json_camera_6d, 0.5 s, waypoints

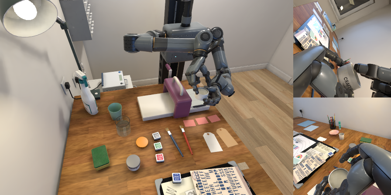R 247 -46 709, 37 92 15, -85 39 -34, 44, tips 17 6 124, 27 89 126, 6 44 74, -13 40 66. L 255 -5 736, -92 7 -37, -30 -74 60, 33, tips 17 -11 123, 26 -76 125, 6 -45 64, -14 -43 57. Camera 1446, 0 -74 -67
{"right": {"position": [0.247, -0.046, 0.709], "rotation": [0.371, 0.000, -0.928, -0.854, 0.393, -0.341], "gripper": 0.044, "thumb": [0.017, 0.006, 0.124], "index": [0.027, 0.089, 0.126], "middle": [0.006, 0.044, 0.074], "ring": [-0.013, 0.040, 0.066]}, "left": {"position": [0.255, -0.005, 0.736], "rotation": [0.235, -0.667, -0.707, -0.299, -0.742, 0.600], "gripper": 0.033, "thumb": [0.017, -0.011, 0.123], "index": [0.026, -0.076, 0.125], "middle": [0.006, -0.045, 0.064], "ring": [-0.014, -0.043, 0.057]}}

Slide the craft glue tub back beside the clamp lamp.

{"right": {"position": [0.247, -0.030, 0.723], "rotation": [0.364, 0.002, -0.932, -0.853, 0.402, -0.332], "gripper": 0.047, "thumb": [0.017, 0.003, 0.124], "index": [0.027, 0.090, 0.125], "middle": [0.006, 0.044, 0.075], "ring": [-0.013, 0.040, 0.067]}, "left": {"position": [0.255, -0.005, 0.736], "rotation": [0.235, -0.667, -0.707, -0.300, -0.742, 0.600], "gripper": 0.017, "thumb": [0.023, -0.046, 0.115], "index": [0.023, -0.042, 0.114], "middle": [0.006, -0.045, 0.064], "ring": [-0.013, -0.043, 0.057]}}
